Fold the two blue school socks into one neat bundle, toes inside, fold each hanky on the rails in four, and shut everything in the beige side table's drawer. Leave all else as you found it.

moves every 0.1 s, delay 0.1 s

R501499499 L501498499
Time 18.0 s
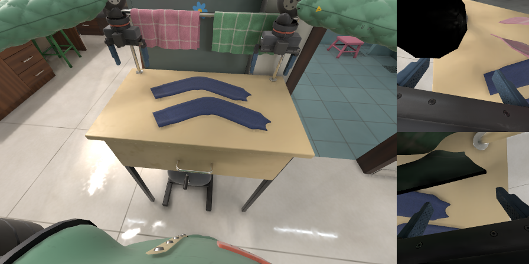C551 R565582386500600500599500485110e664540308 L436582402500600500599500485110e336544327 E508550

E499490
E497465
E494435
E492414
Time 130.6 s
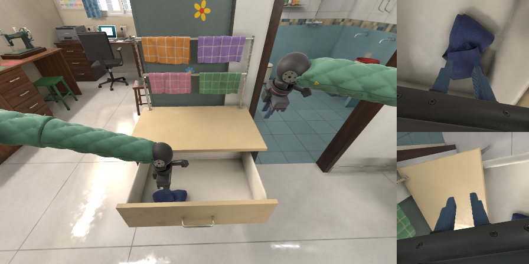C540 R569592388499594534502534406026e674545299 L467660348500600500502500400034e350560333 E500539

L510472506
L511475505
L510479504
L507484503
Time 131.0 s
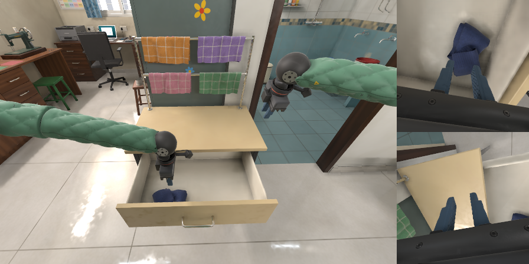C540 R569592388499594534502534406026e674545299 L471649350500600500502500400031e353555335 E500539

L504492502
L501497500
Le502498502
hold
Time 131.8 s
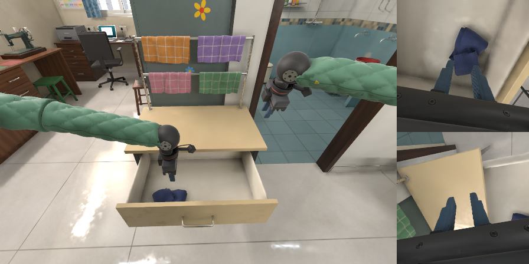C540 R568591388499594534502534406026e674545300 L473644351500600501502501400031e354551336 E500539

R498495505500500500503 L501469504504500500500
R498493507 L502462507505500500500
R497492508 L502458509506500500500e502477499
R497491510 L503457511506500500500e501476499
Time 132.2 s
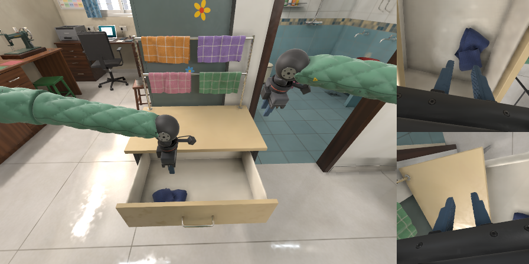C540 R568590391499594533502533406029e673544302 L474631354500600507502507400031e353544335 E500539

R497490511 L504457512506500500500e502476499
R497489511 L504459513506500500500
R497487512 L505460515505500500500
R496485513501500500500 L506462518504500500500
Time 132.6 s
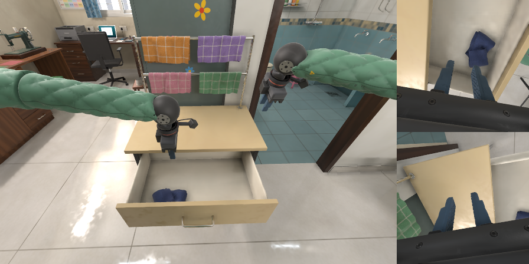C540 R567586396499594533502533406029e670543305 L476614359500599515502515401031e354534334 E500539

R496485513 L507464521503500500500
R496484514 L508465523503500500500e511483505
R495481514 L509464526503500500500e513482506
R495479515501500500500 L510465528503500500500
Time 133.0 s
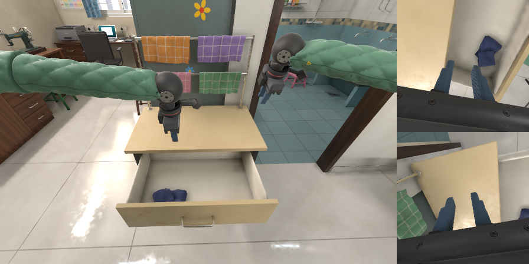C540 R566580402499594534501534406029e667540309 L479599369500598520502520402031e357526335 E500539

R495479515 L511466530503500500500
R494479515501500500500 L511467531504500500500
R494478516 L511468532504500500500
R494477517e485490515 L511468534504500500500e518488509
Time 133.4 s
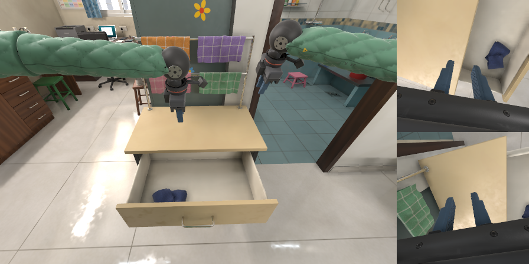C540 R564572408498594535501535406029e663537313 L484586381499597524502524403031e363521337 E500539

R494476518 L512468535503500500500e521487510
R495476517501500500500 L512468535503500500500e521489510
R495477517 L511470534503500500500e522493511
R495477518 L510469534504500500500e521493510
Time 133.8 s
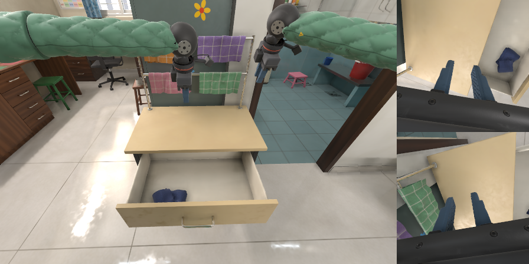C540 R563563416498594535502535406029e659532317 L490573396499596527502527404031e371514340 E500539

R494477519501500499500 L510469534504500500500e522492510
R494477520 L510469534504500500500
R495477520501500500500 L509470533
R495476521 L509469533502500500500
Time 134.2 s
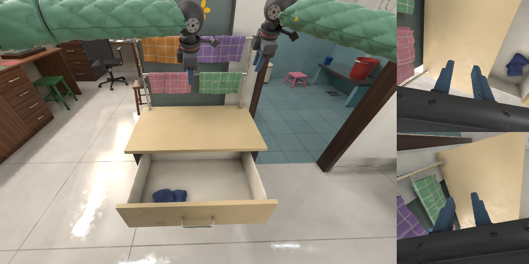C540 R561555425499593536502536407029e653528322 L494561411499595532502532405031e380510343 E500539

R495475521 L509467532
R495474521 L510465532502500500500e529492510
R495472522 L509464534e531491510
R495472523 L510466533e533493510
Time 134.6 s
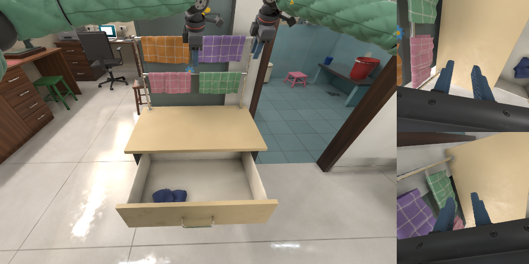C540 R559545434498593536502536407029e645524327 L499548425499594533502533406031e390505345 E500539

R495472525 L510467535502500499500e535496511
R495475526 L508469535e535498511
R495475527 L507470536e538498512
R495478527 L506474535502500500500e539500512
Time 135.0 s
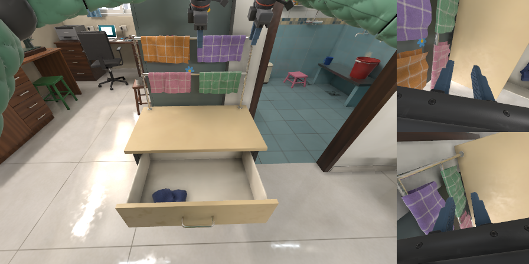C540 R558534445498593536502536407029e636518333 L503535440500594534502534406031e403501348 E500539

R496482527 L506478535e541503512
R496486529 L504483537e543506512
R497490531 L502489538502500500500
R497497533500500499500 L500497538
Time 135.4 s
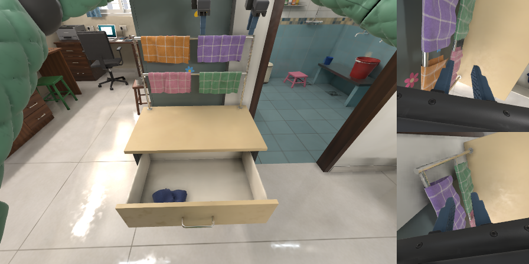C540 R557528458498593536502536407029e625515339 L506527456500594535502535406031e417501351 E500539

R497504534 L499503536
R497509533 L498510533
R498512530 L498512529
R498511522 L498511522e536516509
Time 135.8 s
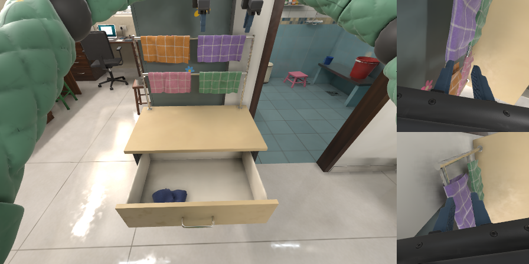C540 R556530472499594535502535406029e612516345 L506529471500594535502535406031e429506354 E500539

R499508514 L498508514
R500502506 L498502506
hold
hold
